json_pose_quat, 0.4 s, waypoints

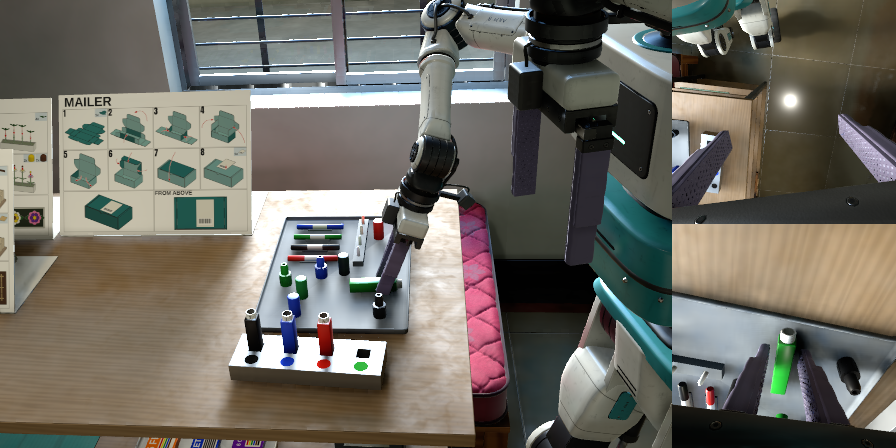R 388 -283 804, 34 -7 -94, 20 98 0, 35. L 310 207 1200, 0 0 -100, 0 100 0, 128. Base. Camera 599 831 1591, -10 -86 -51, -99 16 -7
{"right": {"position": [0.388, -0.283, 0.804], "rotation": [0.173, 0.097, 0.980, -0.018], "gripper": 0.035}, "left": {"position": [0.310, 0.207, 1.200], "rotation": [0.000, -0.001, 1.000, 0.000], "gripper": 0.128}, "base": [0.000, 0.000, 0.000]}

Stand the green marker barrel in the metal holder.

{"right": {"position": [0.388, -0.283, 0.803], "gripper": 0.000}, "left": {"position": [0.310, 0.207, 1.201]}, "base": [-0.001, 0.000, 0.000]}
